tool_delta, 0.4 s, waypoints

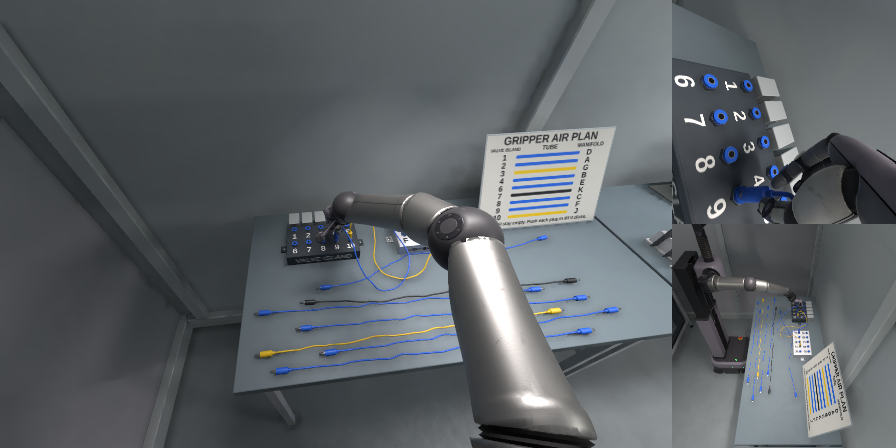R 0 586 547, 18 98 9, -47 0 88, 4, tips 12 27 104, 13 51 105, 5 37 62, -8 34 55. Base. Camera 677, 0 72 70, 100 0 0

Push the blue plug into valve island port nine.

R502500507500500500496t500506499i501493498m500500500r500500499
